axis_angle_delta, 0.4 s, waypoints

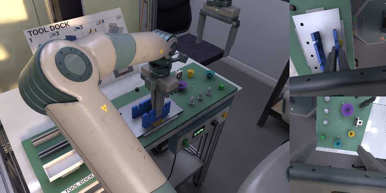R 554 -317 1050, 0 0 -100, 100 2 0, 128. L 485 19 930, 0 0 -100, -100 -2 0, 8. Base. Camera 60 400 1485, 60 -46 -65, -60 -80 2

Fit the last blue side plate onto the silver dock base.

right position: 0.0 0.0 0.0; rotation: -1.00 0.07 0.03 0.1
left position: 0.0 0.1 -0.9; rotation: -0.65 0.68 -0.33 0.3; gripper: 0.0
base: 0.0 0.0 0.0
